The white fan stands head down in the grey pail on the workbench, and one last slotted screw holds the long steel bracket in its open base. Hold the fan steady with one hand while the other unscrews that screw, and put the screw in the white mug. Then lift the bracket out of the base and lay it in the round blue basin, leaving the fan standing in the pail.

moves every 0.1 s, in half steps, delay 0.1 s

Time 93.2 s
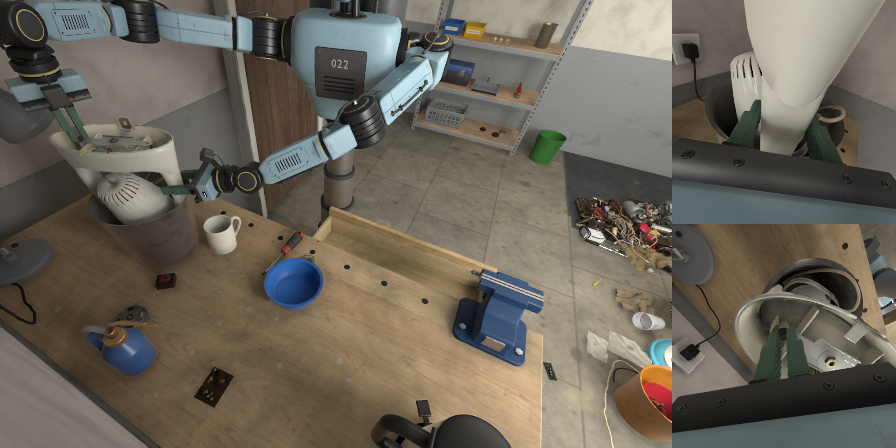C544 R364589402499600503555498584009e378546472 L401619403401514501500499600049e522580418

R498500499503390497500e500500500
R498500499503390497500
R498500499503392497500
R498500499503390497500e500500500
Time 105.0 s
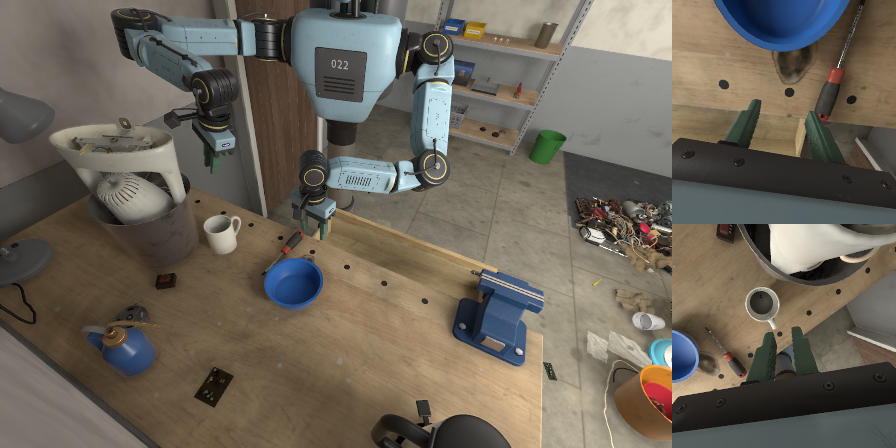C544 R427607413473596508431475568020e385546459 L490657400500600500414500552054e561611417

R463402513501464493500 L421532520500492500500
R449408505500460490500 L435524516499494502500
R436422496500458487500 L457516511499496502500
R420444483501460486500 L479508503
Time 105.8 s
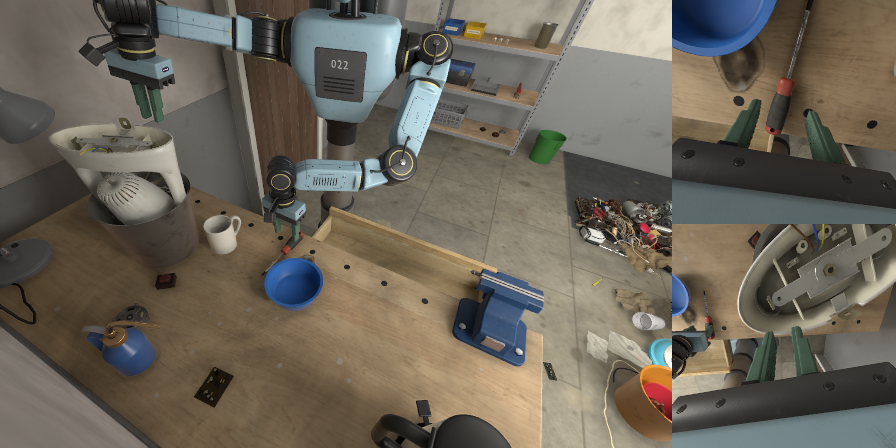C544 R398580409491600499402492520020e377545477 L474664404500600500412500547054e547611421

R423502467503472490500
R441502474502480491500
R460502482501486496500
R482500490
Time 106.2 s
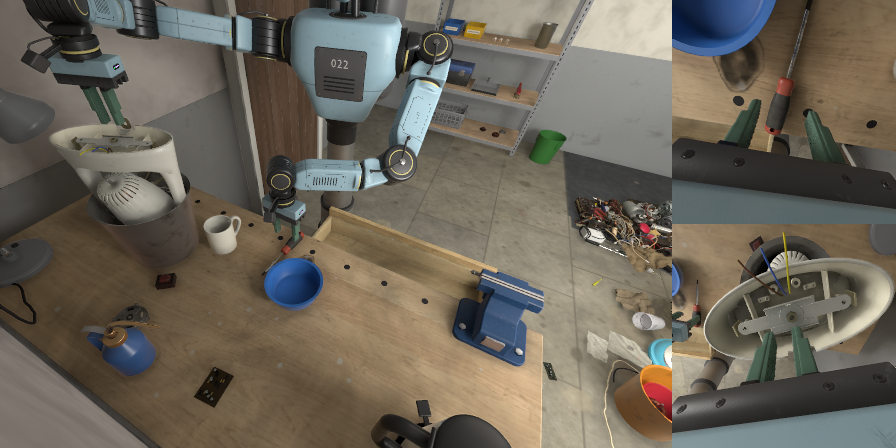C544 R383580403500600500400500502020e378545474 L474664404500600500412500547054e547610421

R495500496500498500500
hold
hold
R500510500499500502506 L502514501500502500500
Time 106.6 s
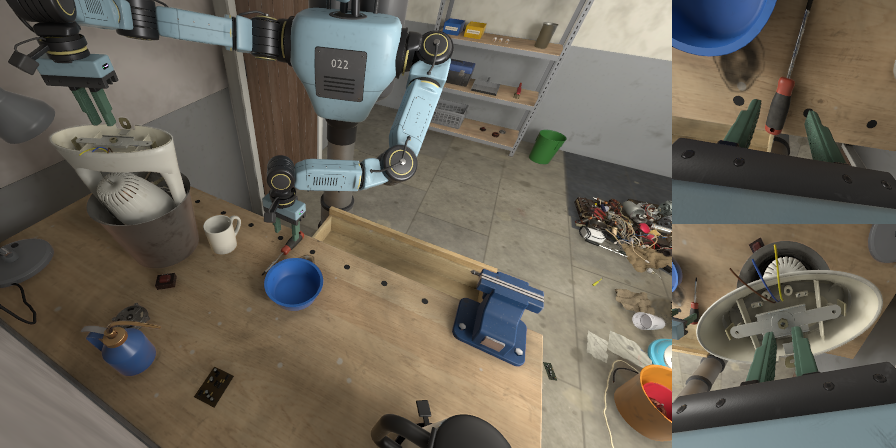C544 R381580403500600500400500500020e378545474 L474664404500600500412500547054e547610421

R502520501 L503530503500504500500
R503526503 L505538504
R503524503 L505536504500502500500
R500520503 L503532503500502500500
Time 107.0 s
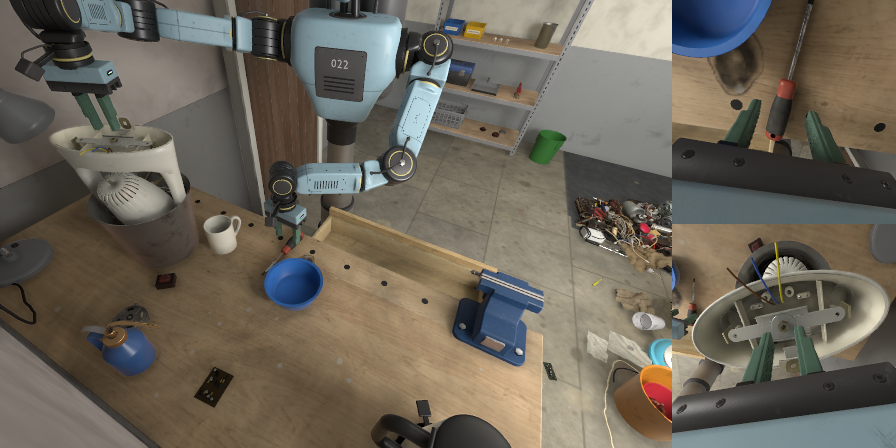C544 R382584403499600500400499500026e377547475 L474670405500600500413500548054e547612422

R499518502 L502526501
R500516500 L499522502
R500516500 L500522500
R500514500 L500522500
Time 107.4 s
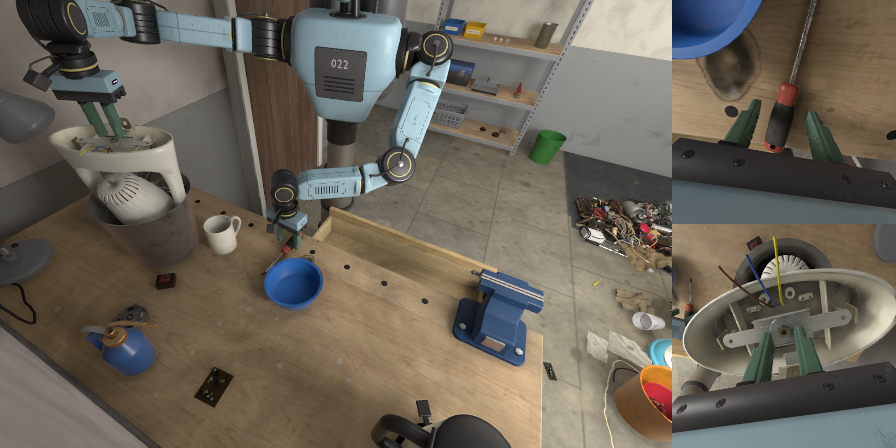C544 R382588403499600500400499500026e377548476 L475676405500600500413500549054e547614424

R500514500 L500520500
L500512500
hold
hold
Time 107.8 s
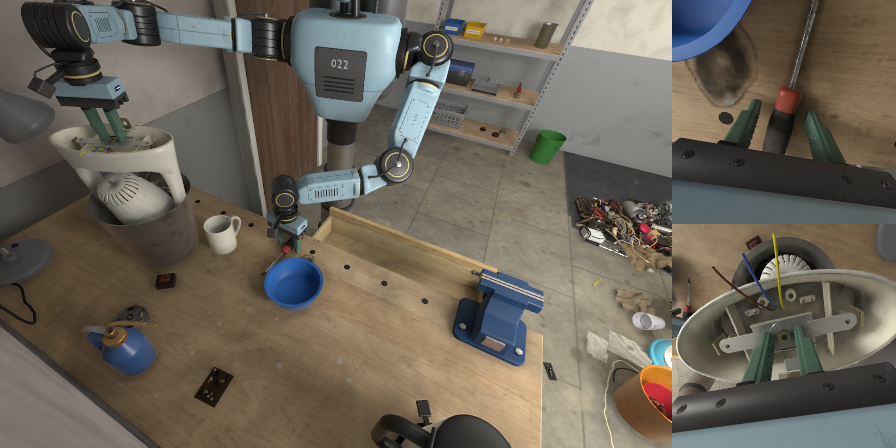C544 R382590403499600500400499500026e377549476 L475679405500600500413500549054e546614424

hold
R500500500500500500474 L500500500500502500460
L500500500500502500460
L500500500500500500460
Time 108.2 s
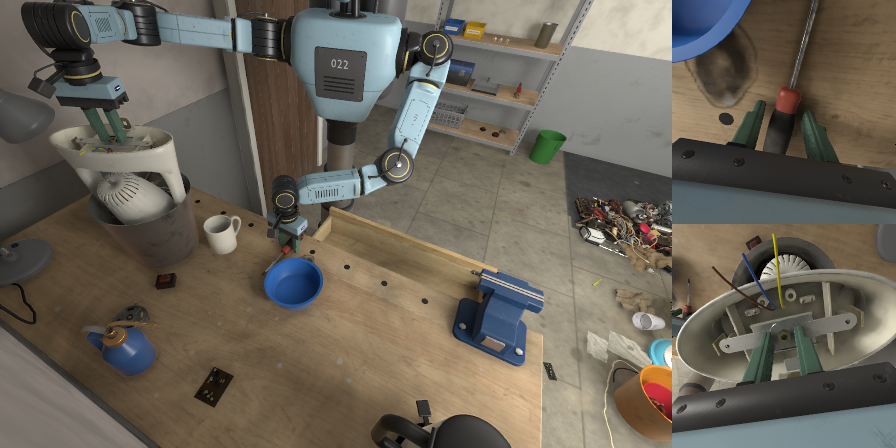C544 R382590403499600500400499500016e377549476 L475679405500600500413500550030e546614424

L500500500500498500470
hold
hold
R500488500 L500480500
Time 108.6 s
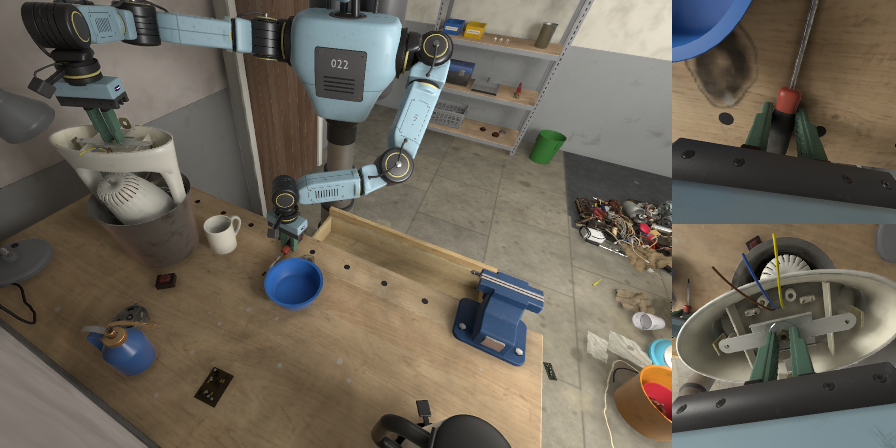C544 R382590403499600500400499500015e377549476 L475679405500600500413500549027e546614424

R500474500 L500458500
R500466500 L506432499500504500500
R503464500 L518416500500508500500
R505452497 L550430502500522500500e556492476
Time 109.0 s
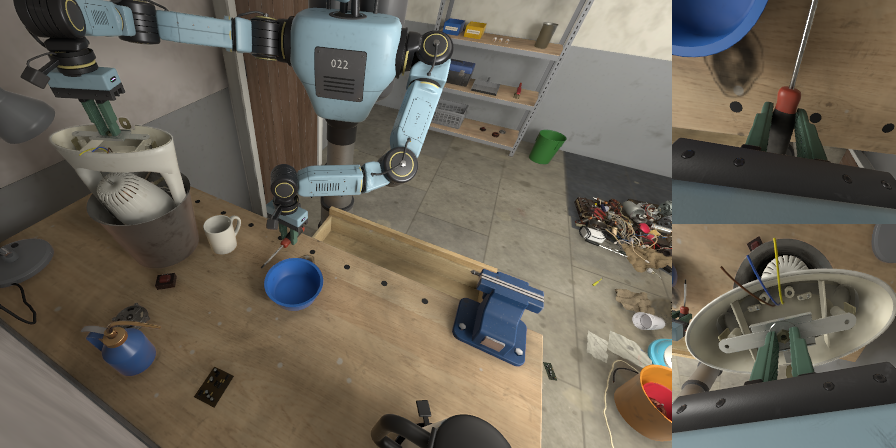C544 R382584403499600500400499500015e377547475 L476666405500600500414500552027e550611420

R515446492499500502500 L587456505501536498500e588502479
R547460474498500506500e517474470 L609482507501546498500
R580482457496500507500e524476455 L614496506501548498500
R594498446495502509500e530480445 L616502508501550498500
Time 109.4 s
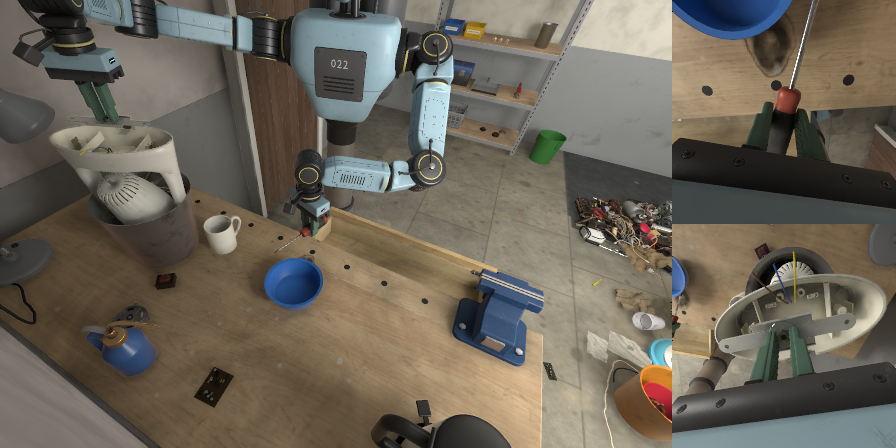C544 R391576398496600498400496500015e381542469 L497660406500600500434500575027e571611416

R597508443495502509500e535488438 L616502508501550498500
R597512445496502507500e541490435 L614502509503548500500
R597514448495502506500e544490438 L616502508503548500500
R598522451495506503500e546492442 L614500506500550500500
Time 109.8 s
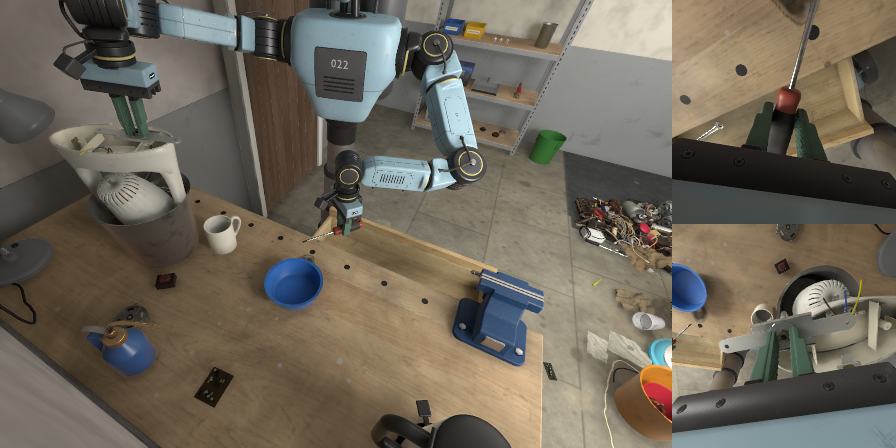C544 R412578386490599495401490502015e390539455 L522660407500600500465500594027e596606418

R598532454494510501500 L613500505500550500500
R596546460494514495500 L611508507501548498500
R592556464493518489500 L604520506498546499500
R587566471493522486500 L577552504496540499500
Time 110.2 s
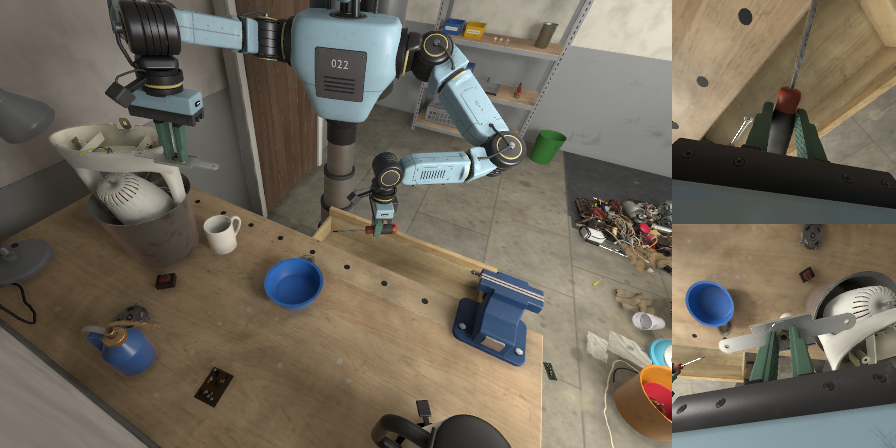C544 R432587377492599493401493512015e399542444 L545662409500600499500501600027e618597425

R584574476493524484500 L547586500494530501500
R582580480494526479500e522536474 L518608497492520501500
R579580480495526478500 L501610496490512502500
R578582481494528479500 L495612496490508502500
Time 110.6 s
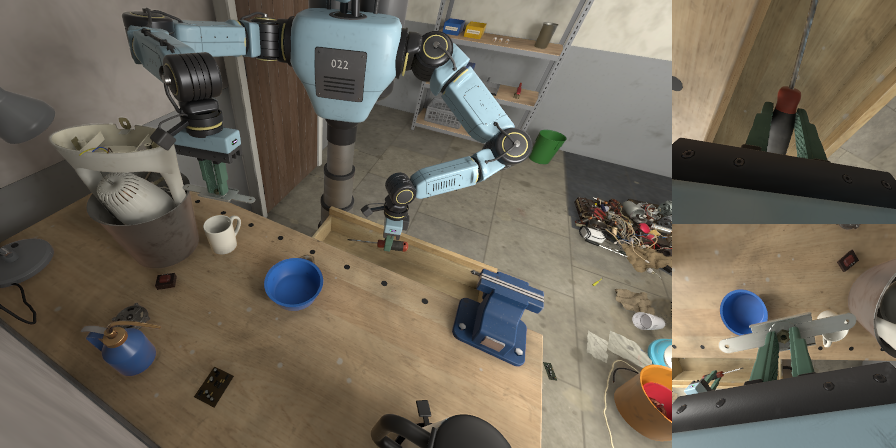C544 R450604372503599489405507531015e404550437 L551683408499600494517506598027e619602431

R579582483494528479500 L495610493493506502500
R579582483492528478500 L495602493496504502500
R578582481492528478500 L495590493497502500500
R578582481494528479500e534548481 L497568495
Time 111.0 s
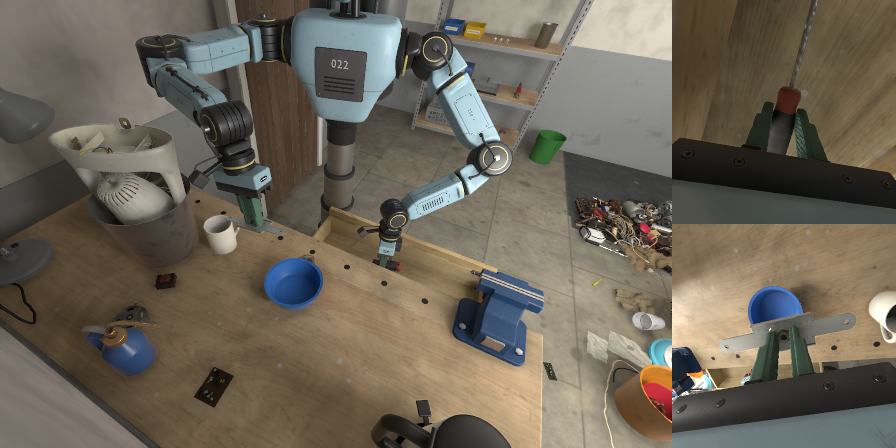C544 R467622367515597482416522550015e410561433 L551705407498600491520510597027e612612433

R578578481494526479500e535546482 L499548494
R572572482494524479500e536548485 L501538496
R564570485494522482500 L501538498
R548548486496518486500 L497532495
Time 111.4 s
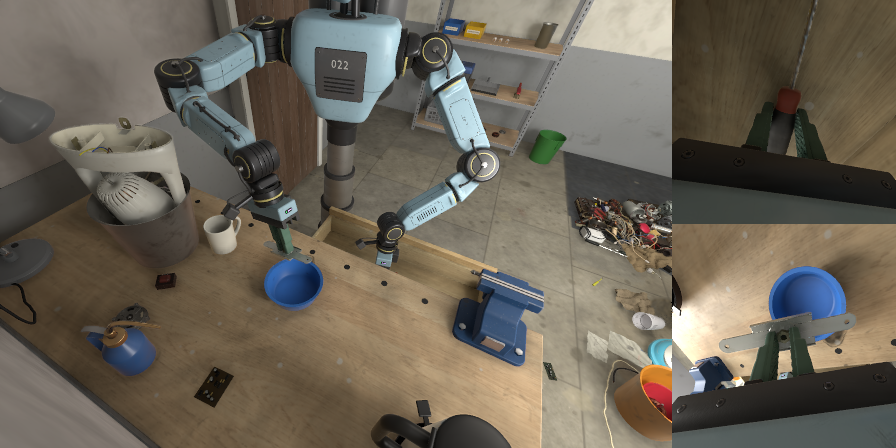C544 R482638363525594475431535563015e418572429 L551715406498599490520510597027e607615434

R530534491496512492500 L498530499
R515514494498506496500 L498516499
L500506500
R500500500 L500500500
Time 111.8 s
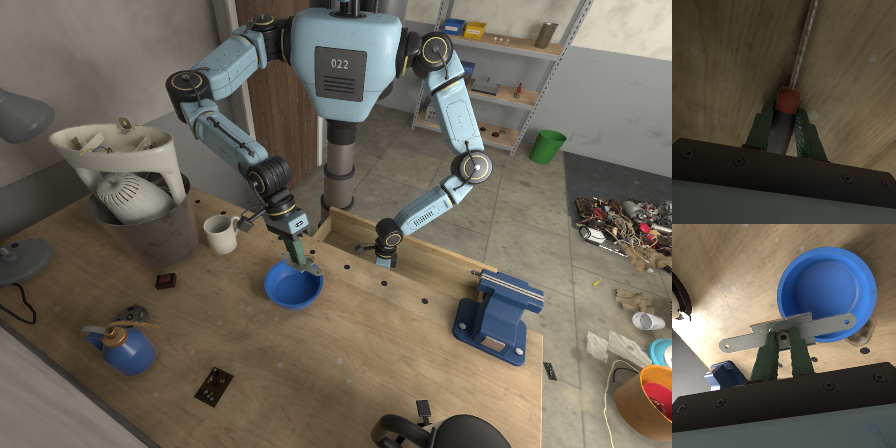C544 R487642362527592472436539566015e421575429 L550719405498599490520510597027e605617434

hold
R497502500 L500500500500500500522
R499516502
R500532500
R500552500
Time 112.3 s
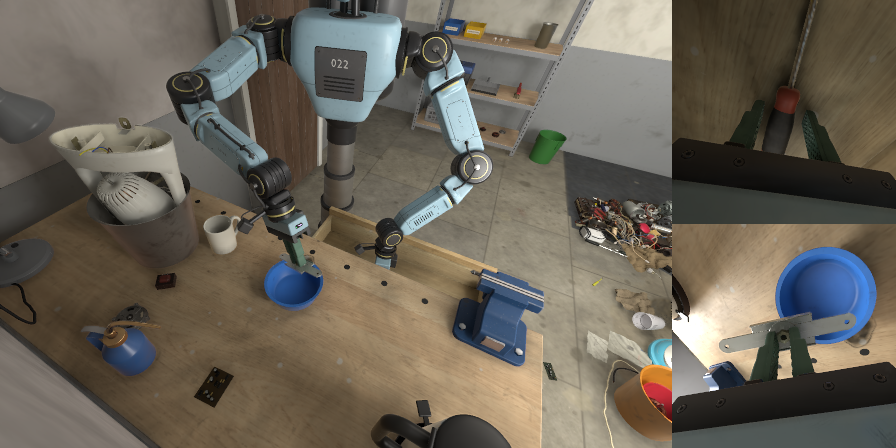C544 R487646362527592473436538566015e422577429 L550719405498599490520510597049e605617434

R500566500
R499568502e516532503
R500558500e516528503
R500550500e516528503
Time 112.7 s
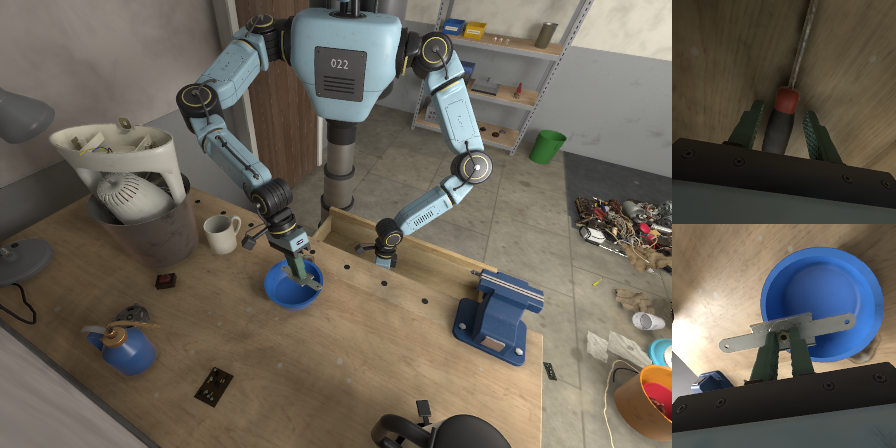C544 R486660362527592473436538566015e425584429 L550719405498599490520510597049e605617434

R500548500e515524504
R500542500
R502532501
R500516500
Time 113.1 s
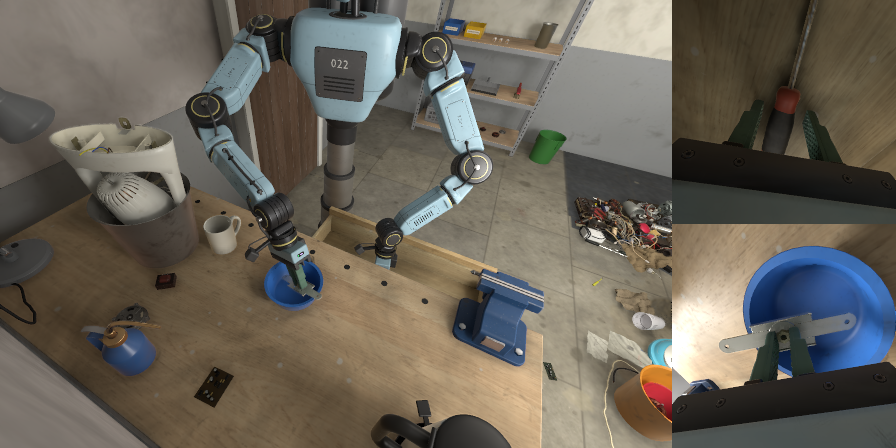C544 R486669362527592473436538566015e428589430 L550719405498599490520510597049e605617434

R500504500
R500500500
hold
hold
R500504500
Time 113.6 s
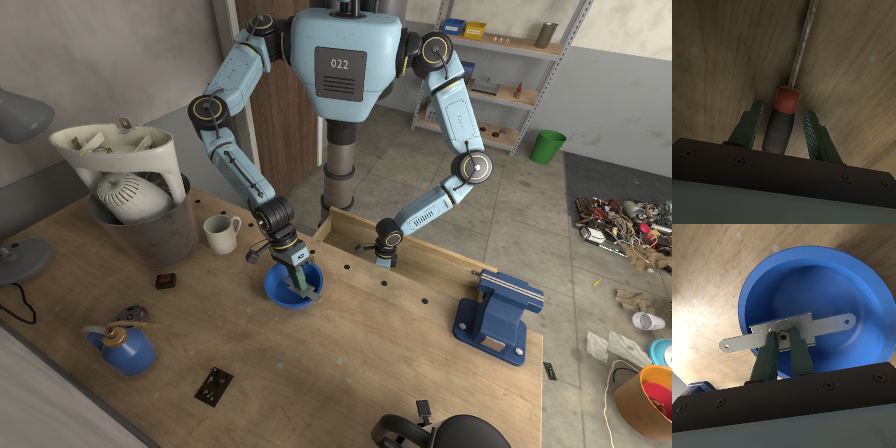C544 R486669362527592472436538566015e428590430 L550719405498599490520510597049e605617434

R500508500
R500510500
R500508500
R500500500
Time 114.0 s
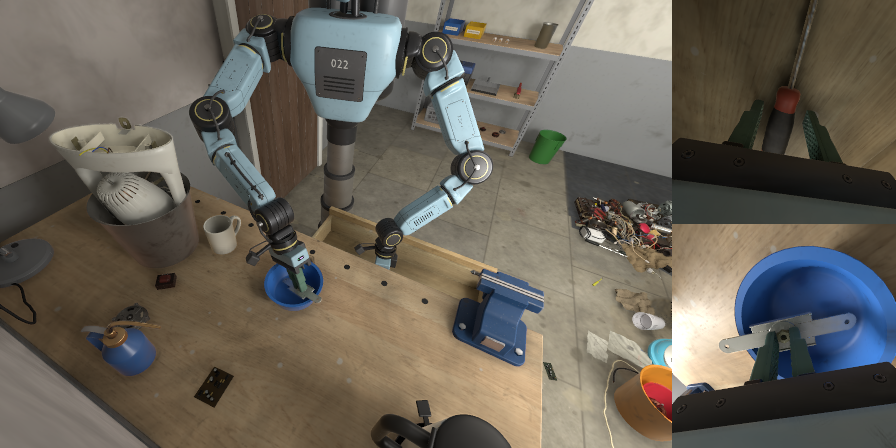C544 R486671362527592472436538566015e429591430 L550719405498599490520510597049e605617434

hold
hold
hold
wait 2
R500500500500500500517
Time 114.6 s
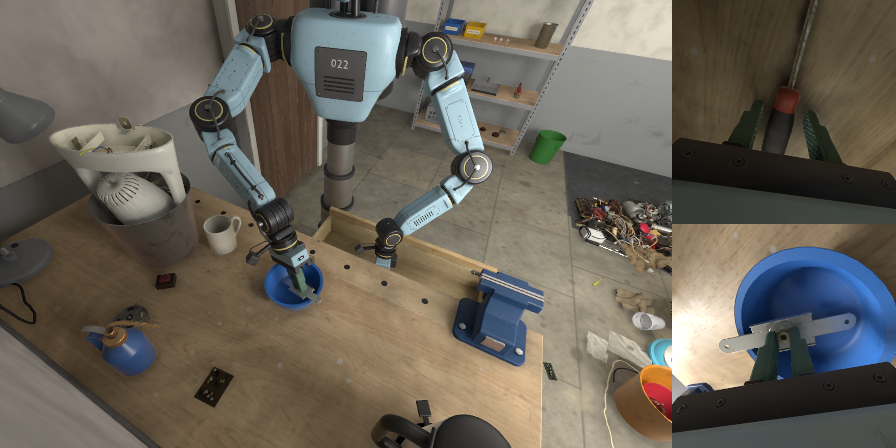C544 R486671362527592472436538566015e429591430 L550719405498599490520510597049e605617434

hold
hold
hold
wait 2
R496484505500500500540 L500490500
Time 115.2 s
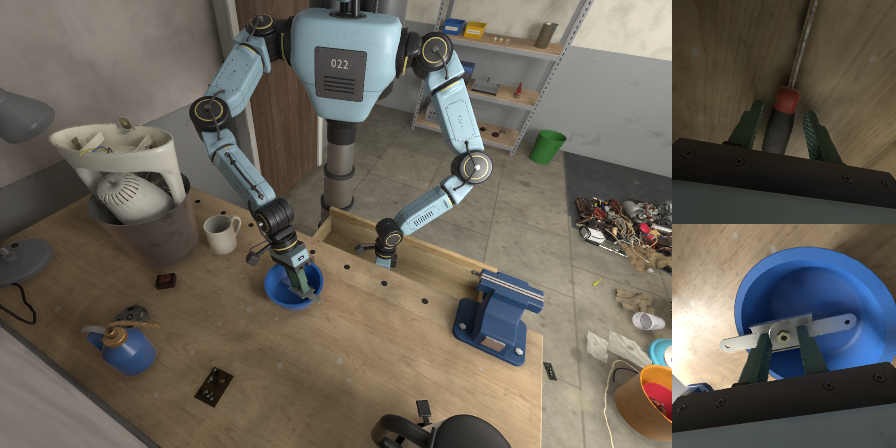C544 R486671362527592473436538566032e429591430 L550719405498599490520510597049e605617434

R490464510497500500540 L500476503
R480442512489498504540 L502462504
R474432512480494509534 L502452504
R473434504465490518500 L501440506
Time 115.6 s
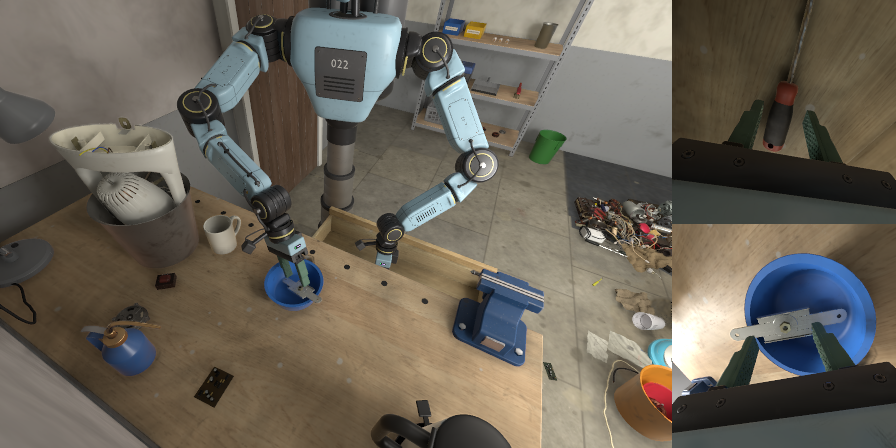C544 R483660365524591466433541562079e419584432 L551711406498599490520510597049e609614434

R474442497452488523500 L501432508
R478450492447488523500e464484515 L503428513502496504500
R479454491446488525500 L503430518502492510500
R484454494444492524500 L503448531502486520500
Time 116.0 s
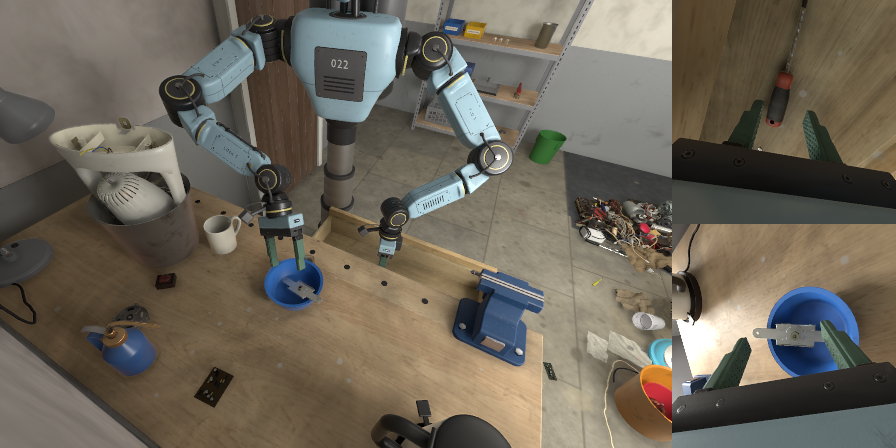C544 R477647363512573432419547536084e411581435 L551695409493599490516511598049e617608434

R488454505442498522500 L503470544503480531500
R491450521441508518500e492540522 L502482548503476537500
R496448533443518512500e503546518 L503486547502476538500
R500450547446528505500e521556512 L503486547504476539500
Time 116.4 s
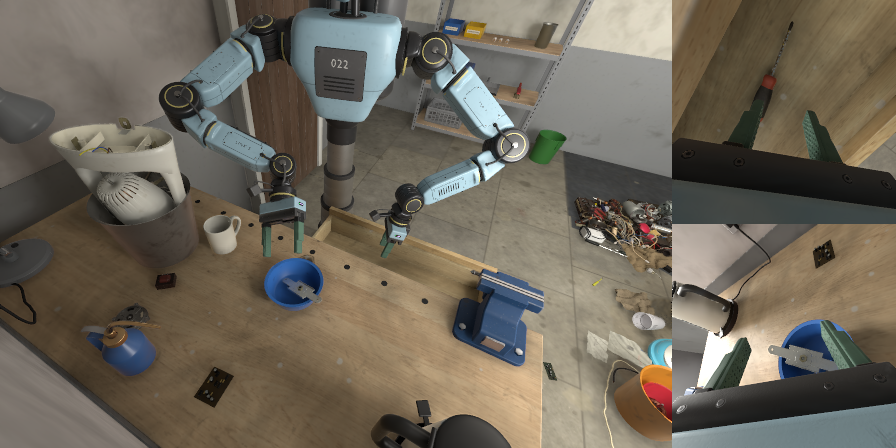C544 R475638367501544410415548523084e409589440 L552691418473596489499511599049e629602444

R501454558449536499500e538564508 L503486547505474538500
R501458568453542495500e552566507 L504486548503472537500
R497462573460546492500e557572513 L506488549503474534500
R487470562473542495500e547566521 L506490544502476525500e526492560
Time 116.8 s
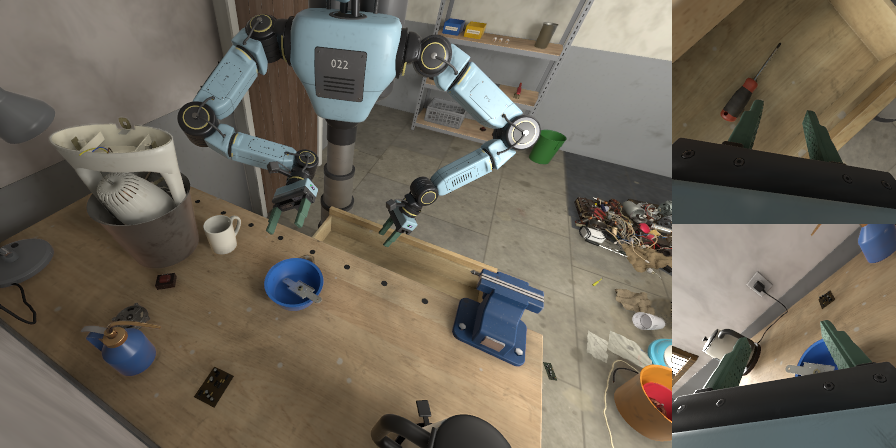C544 R475629381475513404424558528084e418602442 L553688428451585484477505597049e638597455

R477480543486536501500e531554526 L505494535502480517500e517502561
R472484534493534502500e525548529 L502494533501482514500e511508569
R470486533495532503500e524554540 L503494531500480513500e508514584
R466486529499530504500e519562555 L506498534499478507500e500520604
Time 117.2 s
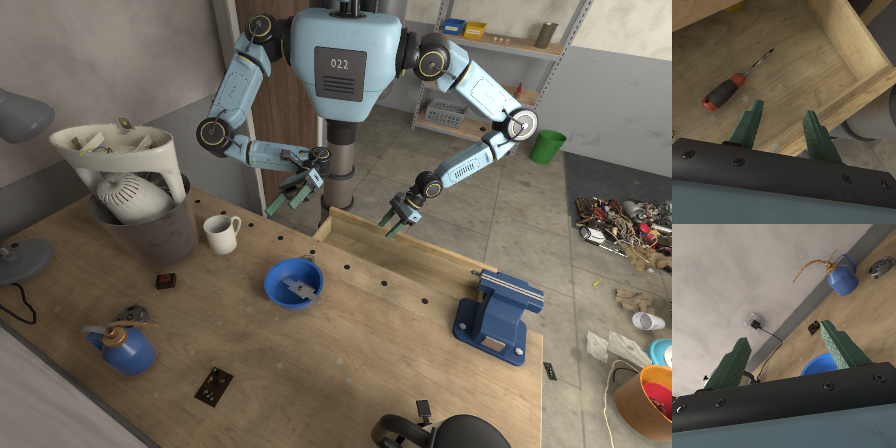C544 R470625390452505412432560541084e424614449 L553687435444579477463501593049e640599470

R457488524506532505500e517562564 L512500536500476503500e491520617
R451490522509532505500e523556563 L512500536502476501500e483516621
R441490521515534507500e527550561 L514502540503472500500e466516638
R422490519525542510500e533548561 L516504552503464497500e436514678
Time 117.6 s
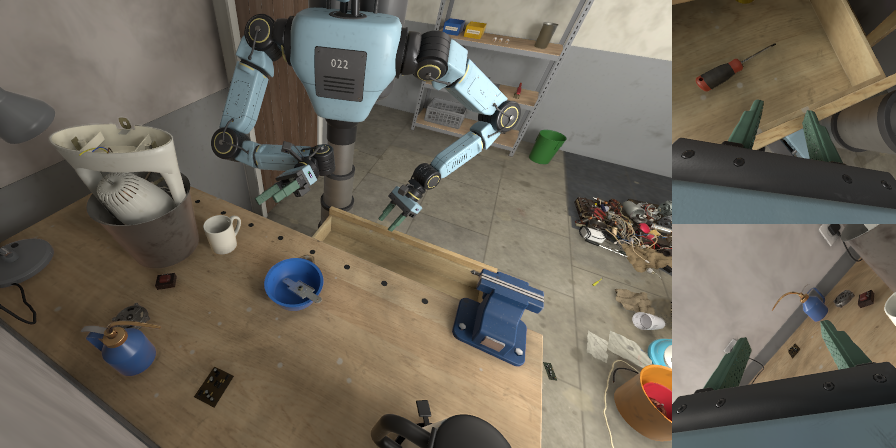C544 R460622395432509427441554561084e429626462 L556687443448579468446499584049e637602496

R407488519533546514500e541542554 L521506562502458494500e401502698
R401488519535548514500e547532544 L526508566504456493500e376488688
R402490518537548512500e550524528 L519520552502460494500e374490642
R405490517537548512500e547514513 L508544525503474497500e395514577
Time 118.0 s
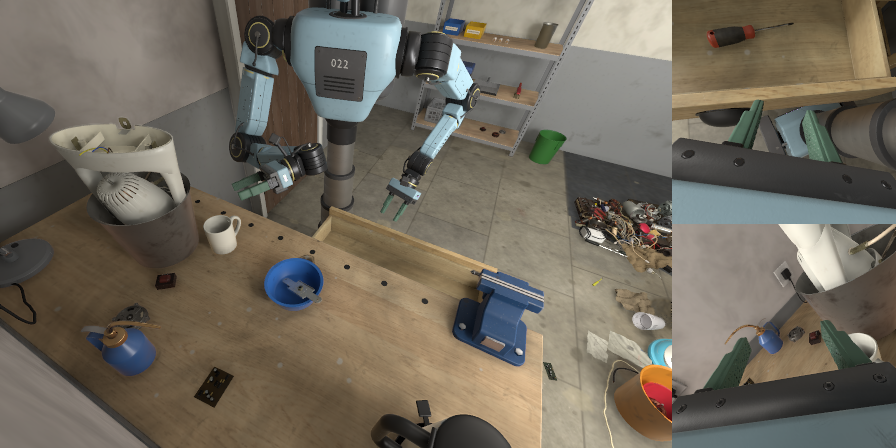C544 R440620399411517458464530588084e438633472 L561689457463582456424500565049e614601533

R411488517537546512500e541506500 L499558502501486498500e424534526
R420486515532542511500e533500488 L493554489e452538499
R434488513526534509500e526498485 L493542489e470532493
R454490509521524507500e523498488 L495528491e481524492
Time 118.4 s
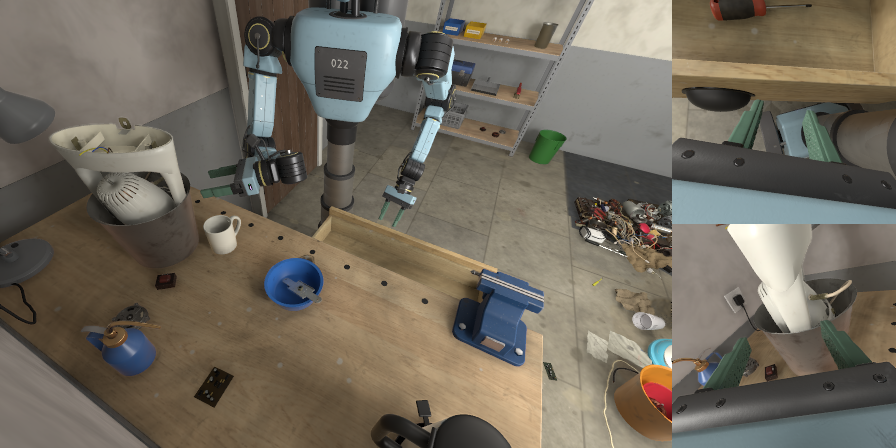C544 R422617403402516491492506600084e445634471 L560700456466582454420500560049e602608535

R473492504512514505500e519498493 L497518495e487514494
R489496501e511500496 Le494506498
R497498500500502500500 L500502500
hold
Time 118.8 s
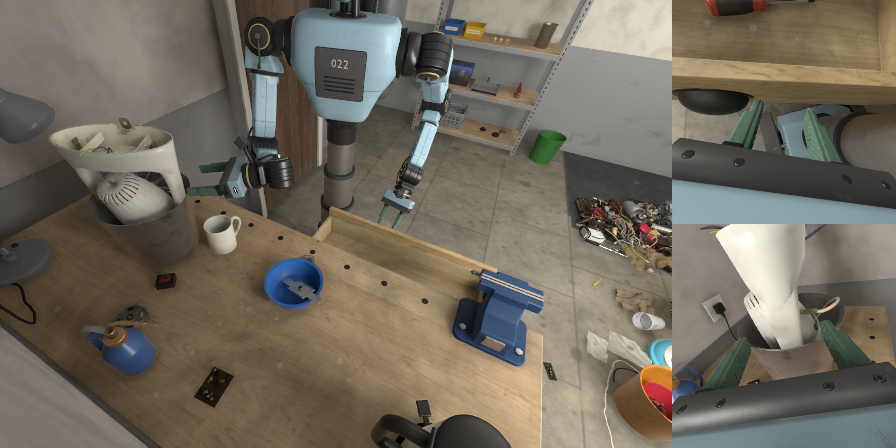C544 R418617403401514499499500600084e448634470 L560702455466582454420500560049e600610534

hold
R488502498e505502507 L498500499500500500460
R473504498e510506513 L498500496500500500460
R463506501e512508517 L497500495500500500460e483506504
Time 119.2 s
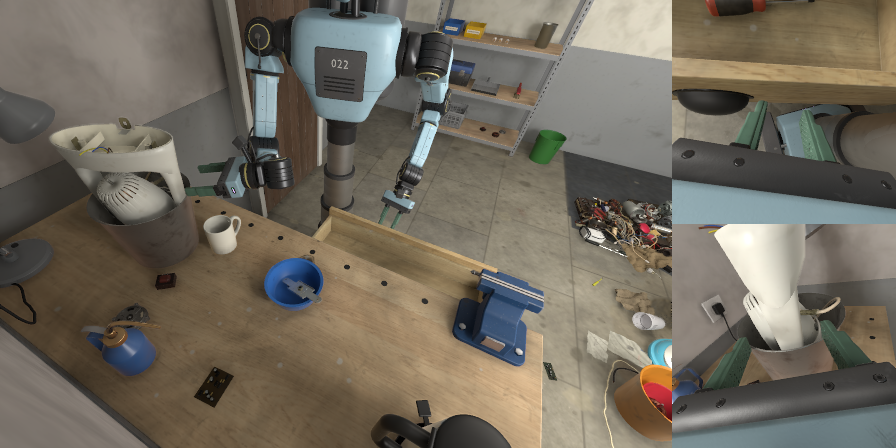C544 R416617403401514499499500600084e449634471 L560702455466582454420500560026e600610534

R459506500e510506516 L497500495e478506505
R456506500e511504515 L497500495e482506503
R459506500e511504512 L498500493e486506501
R464506499e501504508 Le492504501
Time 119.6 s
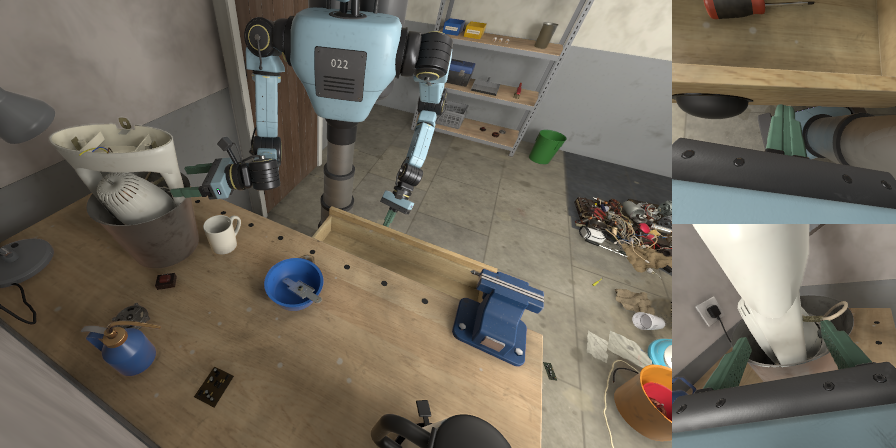C544 R407618403401515499499500600084e451635474 L559703454466582454420500560000e596611535

R472504500
R483502502
hold
hold
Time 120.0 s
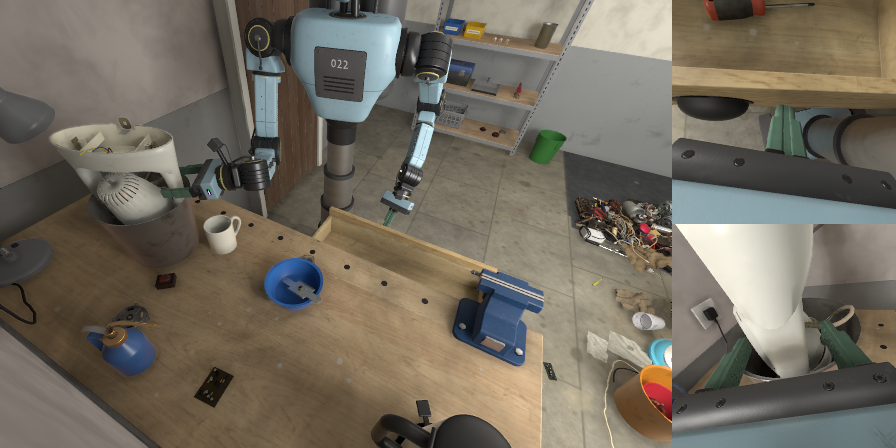C544 R403619403401514499499500600084e450636474 L559702454466582454420500560000e596612535

hold
R500500500502500501460
R500500500502500501460
R500500500500500500460
R501500498500500500460
